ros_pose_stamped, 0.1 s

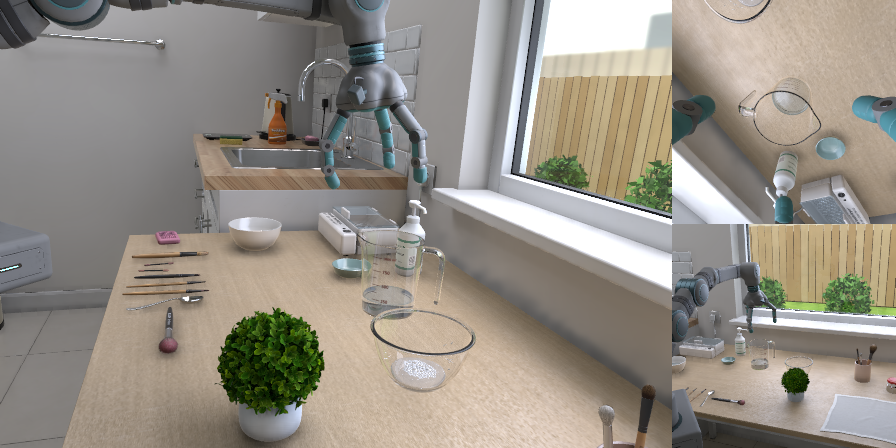R 593 542 1029, 15 14 -98, -95 31 -10, 150, tips 0 -85 179, 73 42 179, -73 42 179. Camera 946 -286 1161, -45 86 -25, 88 48 5
pose: {position: {x: 0.5925, y: 0.5421, z: 1.0292}, orientation: {x: -0.589, y: 0.802, z: 0.012, w: 0.100}}
gripper: {position: 0.1498}
thumb: {thumb_x: 0.0000, thumb_y: -0.0850, thumb_z: 0.1791}
index: {index_x: 0.0730, index_y: 0.0424, index_z: 0.1787}
middle: {middle_x: -0.0734, middle_y: 0.0424, middle_z: 0.1790}

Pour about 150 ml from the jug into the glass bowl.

pose: {position: {x: 0.5941, y: 0.5728, z: 0.9999}, orientation: {x: -0.588, y: 0.802, z: 0.015, w: 0.104}}
gripper: {position: 0.1503}
thumb: {thumb_x: 0.0000, thumb_y: -0.0855, thumb_z: 0.1790}
index: {index_x: 0.0733, index_y: 0.0419, index_z: 0.1788}
middle: {middle_x: -0.0733, middle_y: 0.0419, middle_z: 0.1788}
